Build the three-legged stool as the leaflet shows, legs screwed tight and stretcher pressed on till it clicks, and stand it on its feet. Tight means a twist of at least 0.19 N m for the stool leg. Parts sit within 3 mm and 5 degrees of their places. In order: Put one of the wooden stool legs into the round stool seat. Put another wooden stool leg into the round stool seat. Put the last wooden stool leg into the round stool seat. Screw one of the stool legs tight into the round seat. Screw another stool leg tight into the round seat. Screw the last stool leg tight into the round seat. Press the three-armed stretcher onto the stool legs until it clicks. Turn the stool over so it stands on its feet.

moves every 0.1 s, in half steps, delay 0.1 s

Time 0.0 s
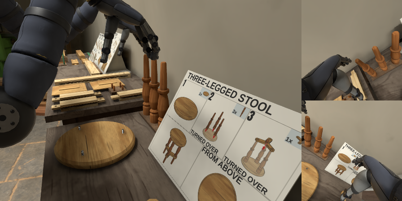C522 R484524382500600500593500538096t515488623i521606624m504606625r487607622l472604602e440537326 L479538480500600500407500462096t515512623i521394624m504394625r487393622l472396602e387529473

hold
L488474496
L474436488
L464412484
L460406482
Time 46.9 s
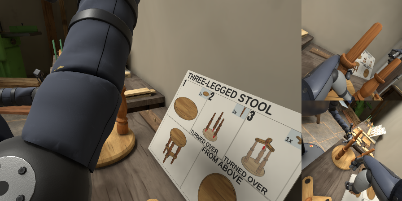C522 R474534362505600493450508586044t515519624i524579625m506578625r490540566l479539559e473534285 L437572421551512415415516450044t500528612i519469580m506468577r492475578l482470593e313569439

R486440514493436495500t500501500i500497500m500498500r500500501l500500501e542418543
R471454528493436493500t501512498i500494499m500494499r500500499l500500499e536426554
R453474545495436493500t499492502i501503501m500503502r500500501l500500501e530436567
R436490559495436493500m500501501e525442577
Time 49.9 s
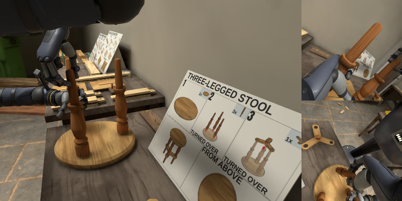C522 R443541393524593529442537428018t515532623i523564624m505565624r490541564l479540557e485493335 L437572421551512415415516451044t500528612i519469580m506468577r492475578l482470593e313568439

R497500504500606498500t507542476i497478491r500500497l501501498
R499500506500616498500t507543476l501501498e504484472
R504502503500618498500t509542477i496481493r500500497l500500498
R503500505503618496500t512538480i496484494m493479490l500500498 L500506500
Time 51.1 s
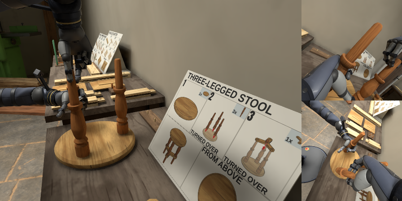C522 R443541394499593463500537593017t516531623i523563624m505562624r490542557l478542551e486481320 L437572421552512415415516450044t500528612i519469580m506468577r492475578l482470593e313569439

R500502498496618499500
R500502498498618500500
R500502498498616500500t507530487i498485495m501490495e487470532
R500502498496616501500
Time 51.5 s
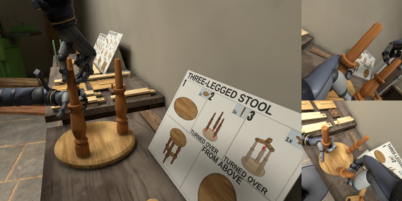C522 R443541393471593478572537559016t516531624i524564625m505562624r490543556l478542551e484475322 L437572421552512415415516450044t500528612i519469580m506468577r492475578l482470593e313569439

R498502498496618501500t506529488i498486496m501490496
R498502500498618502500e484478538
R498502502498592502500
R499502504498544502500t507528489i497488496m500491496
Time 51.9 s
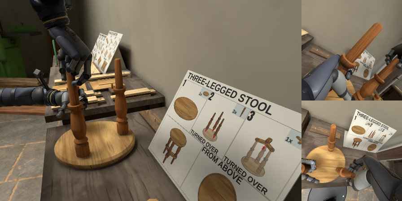C522 R443541393464593508591537482017t516531624i525563625m506562624r490543556l478542551e481469329 L437572421552512415415516450044t500528612i519469580m506468577r492475578l482470593e313569439

Rt507526489
Rt507525490i497489496m500492496
R503502505500500502500
Ri497488496
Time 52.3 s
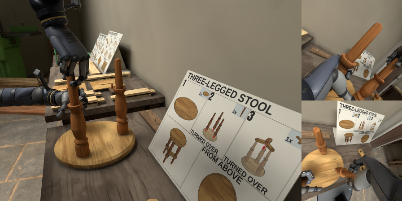C522 R443541393466593515586537464017t516531624i524563625m505562624r490543556l478542551e480468331 L437572421551512415415516450044t500528612i519469580m506468577r492475578l482470593e313569440

Rt507529488i497487496m500490496
R503502507500496502500t503515495i499493498m500495498
R503502507500490502500t500499500i501500500m501500500
R503502507500464502500t500498500i500501500m500502500
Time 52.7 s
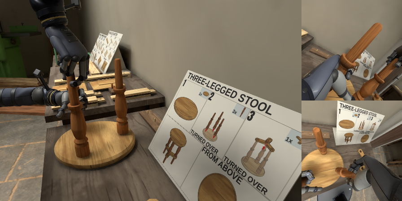C522 R443541393466593514586536465017t515531624i524563624m505562624r490543556l478542551e480468331 L437572421551512415415516451044t500528612i519469580m506468577r492475578l482470593e313569440

R503502509500422502500t500498500i500503500m500503500
R500502510500392502500t500497500i500504500m500504500e515520470
R499500508500384502500t500493500i500507500m500507500r500499502l500499501e513520468
R497500506500382500500i500505500m501507501r500497503l501498505e513522470
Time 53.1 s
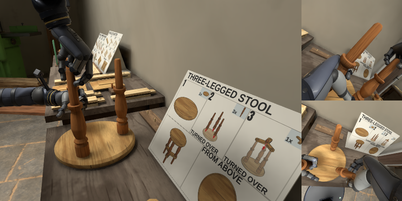C522 R443541393463593495592537511023t515528624i524566624m505565624r490543556l478542551e482471327 L437572421552512415415516450044t500528612i519469580m506468577r492475578l482470593e313569439

R495500505502382500500m501505501r500498506l500499503
R495500503500384500500t500499500i500501500m501502501r500499504l501498506
R495500503500384500500i500501501e509526483
R493500503500384500500r500500502
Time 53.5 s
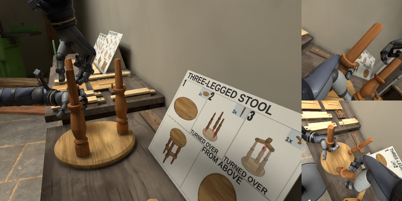C522 R443541393480593468550538578035t515522624i524571625m506571625r490540561l478540555e485477322 L437572421552512415415516450044t500528612i519469580m506468577r492475578l482470593e313569439

R494500501502384500500r500500502l500500502
R494502499502384500500r500500502l500500502
R494502497500384500500r500500502e504524511
R495500495500382500500r500500502
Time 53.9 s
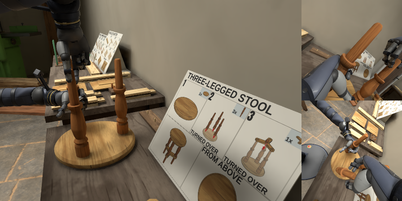C522 R443541393511593464473537589035t515522624i524572626m506572625r490540563l478539559e486484321 L437572421552512415415516450044t500528612i519469580m506468577r492475578l482470593e313569440

R496500497500382500500r500500502
R497500495500384500500
R499500494500384500500e497518530
R501502494500384500500
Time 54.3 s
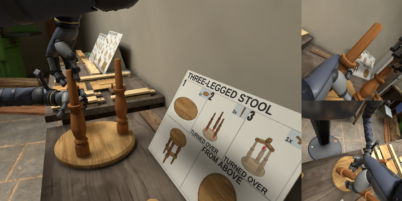C522 R443541393535593486414538535035t515522624i524572626m506572625r490540566l478539560e486489326 L437572421552512415415516450044t500528612i519469580m506468577r492475578l482470593e313569439

R501500496500384500500
R503500494498384500500e493508533
R505500495498384500500
R505502497500384500500e494506523
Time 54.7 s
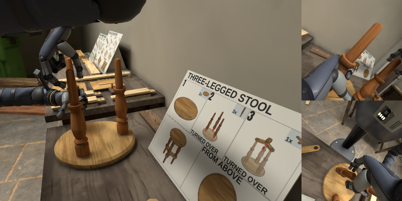C522 R443541393533593518418538457035t515522624i524572626m506572625r490540566l479539560e486492333 L437572421552512415415516450044t500528612i519469580m506468577r492475578l482470593e313569439

R506502499500384500500e493480517
R506500499500384500500e493446505
R506498499500384500500e493458503
R506500501500410500500
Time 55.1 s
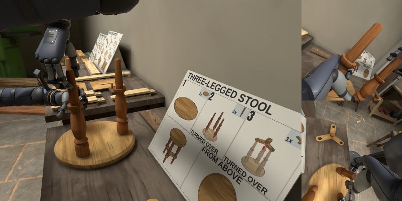C522 R443541393507593537481538409035t515522624i524572626m506572625r490540566l479539560e484488336 L437572421552512415415516450044t500528612i519469580m506468577r492475578l482470593e313569439

R502502500500456500500
hold
hold
Rt500503501i499495500m500497501
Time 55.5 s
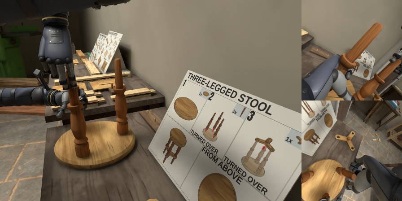C522 R443541393492593537519538409035t515522624i524572626m506572625r490540566l479539560e484487336 L437572421552512415415516450044t500528612i519469580m506468577r492475578l482470593e313568439

Rt500510501i499494500m500490501
Rt500509500m500495500
Rt500506500i500494500m500494500
Rt500508498i500495499m500495498
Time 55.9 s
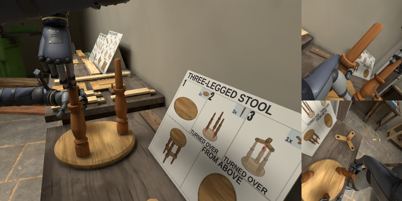C522 R443541393492593537519538409022t515529625i523567626m506565626r490540566l479539560e484487336 L437572421552512415415516450044t500528612i519469580m506468577r492475578l482470593e313569439

Rt502526490i499487496m499485494r500500498l500500498
R502500502500508500500t505541479i497480492m499478489r500500497l501500497
R498500502500548500500t505538481i497483493m499479489e498492502
R496500501500592500500t505536483i497484494m499478490r500500497l501501497
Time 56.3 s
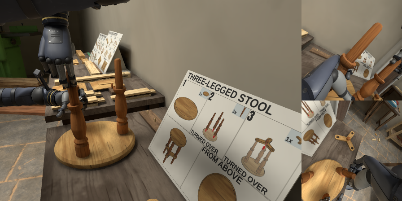C522 R443541393493593537517537409018t515531624i524563625m506565626r490540564l478539558e484487336 L437572421552512415415516450044t500528612i519469580m506468577r492475578l482470593e313569439

R496500501502614500500t504533485i498486495m499480491r500500497e502494488
R495500503502618498500t504530487i498487496m499482492l501500498
R495500503502618498500t503527489i498489496m500483493r500500497l500500498e503490480
R497500506504618499500t503524491i498491497m499485494l500500498
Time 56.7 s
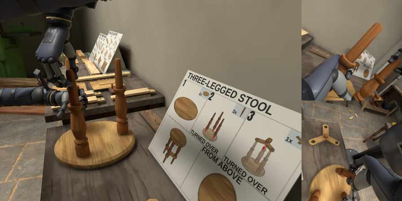C522 R443541393521593529448536422017t515531624i524562625m506565626r490540561l479540555e484485335 L437572421552512415415516450044t500528612i519469580m506468577r492475578l482470593e313569439

R497500506504618499500t503521492i498492497m500486494r500501497l500500498e505486466
R499500506502618498500t503520493i498493498m500487495l500501498
R501500506502616498500t503519494m500486494r500501498l500501498e499472467
R501500506500616498500t503522492i498491497m500485493
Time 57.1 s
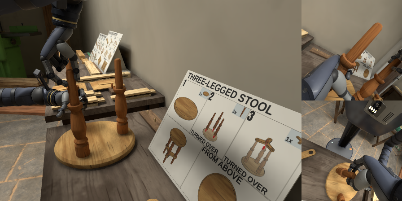C522 R443541393536593502407537492018t515531624i524563625m506565626r490541558l479540553e485482330 L437572421552512415415516450044t500528612i519469580m506468577r492475578l482470593e313569439

R503500507500618498500t503524491i498490497m499484493r499501499l500501499
R505500505501618496500t504525491e492460474
R506500503501618496500t504528489i498489496m499482492r499501499
R508500503498618498500t504529488i498488496r500502499
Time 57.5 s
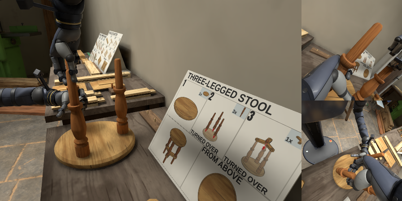C522 R443541393526593473435537566018t515531624i523563625m505565626r490542557l478541551e484475323 L437572421552512415415516450044t500528612i519469580m506468577r492475578l482470593e313569439

R508500501498618500500e483454491
R508500501498618500500e480448499
R508500499498618498500e478452509
R507500497496618499500e477456517
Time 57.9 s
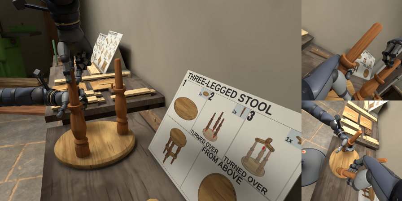C522 R443541394495593464510537593018t515531624i523563625m505565626r490543556l478542551e481466320 L437572421552512415415516450044t500528612i519469580m506468577r492475578l482470593e313569439

R507500495496618499500
R505500495498618500500t503527489
R505500495498618502500e473464532
R503500492498618502500
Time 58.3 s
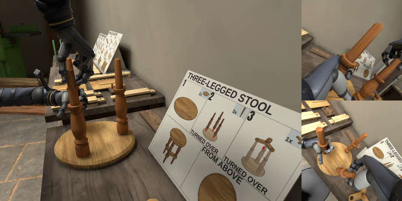C522 R443541393469593481578536551017t515531624i523563625m505565626r490543556l478542551e476458324 L437572421552512415415516450044t500528612i519469580m506468577r492475578l482470593e313569439

R501500492498618502500t503526490i498489497
R501500494498610502500e479478531
R501500496500570502500t502522492i499491497m501485493
Rt502520493i499492497m501487494
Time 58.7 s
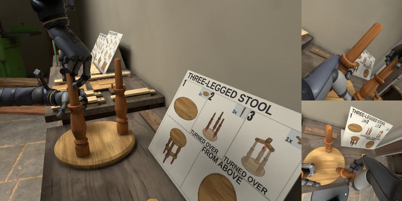C522 R443541393465593511589536474018t515531624i523563625m505564626r490543556l478542551e470451332 L437572421552512415415516450044t500528612i519469580m506468577r492475578l482470593e313569439

Rt502516495i499494498m501488495
Rt501516495
Rt501514496i499495499m500491496
R502500502500494502500t500505499i500498500m500497499
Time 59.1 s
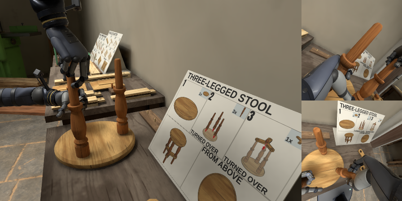C522 R443541393467593514586536464018t516530624i524563625m506564626r490543556l478542551e470450333 L437572421552512415415516450044t500528612i519469580m506468577r492475578l482470593e313569439

R502500502500482502500t500499500i500501500m500501500
R501500504502444502500t500498500i500502500m500503500
R501500506502404502500t500497500i500503500m500504500e521520471
R499500506500386502500t500496500i500504500m500505500
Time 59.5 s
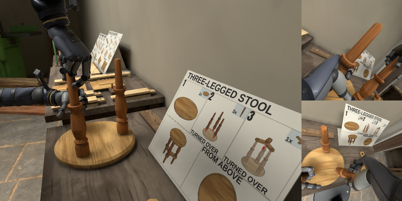C522 R443541393464593507591537482021t516529624i524565625m506566626r490543556l478542551e471452331 L437572421552512415415516450044t500528612i519469580m506468577r492475578l482470593e313569439

R497500508500384500500t500494500i500507500m500505500r500498504l500499501
R497500506500384500500i500505500r500499503l501498505e523532469
R495500505500384500500t499497500m501502500r500498507l500499504
R495500503502384500500r500499504l500499503e522536477
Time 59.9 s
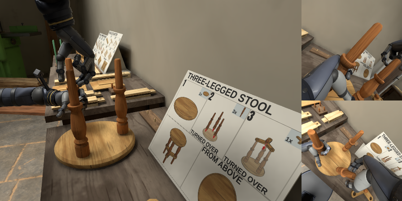C522 R443541393471593476573538557033t516523624i524571625m506571626r490542558l478540553e477458324 L437572421552512415415516450044t500528612i519469580m506468577r492475578l482470593e313569439

R495500503502384500500l500500502
R494500501500384500500r500500502
R494500499500384500500r500500502l501500502e516542498
R494500499500382500500r500500502
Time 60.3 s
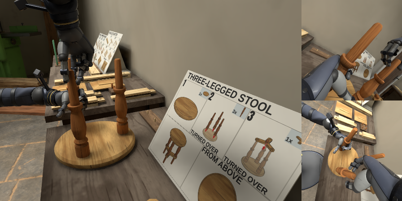C522 R443541393499593462502538593035t515522624i524571625m507572626r490541563l478540556e481467321 L437572421552512415415516450044t500528612i519469580m506468577r492475578l482470593e313568439

R496500497500382500500r500500502l500500502
R497502495500384500500l500500502e511538518
R497502495500384502500
R497500495500384502500r500499501e504530527
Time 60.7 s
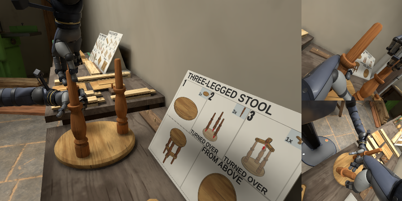C522 R443541393529592475430538561035t515522624i524571625m507572626r490541565l478540559e484476324 L437572421552512415415516450044t500528612i519469580m506468577r492475578l482470593e313568439

R499500496500384500500l501499501
R501500494500382500500e499520530
R503502494500382500500
R503500494500384500500e498516526
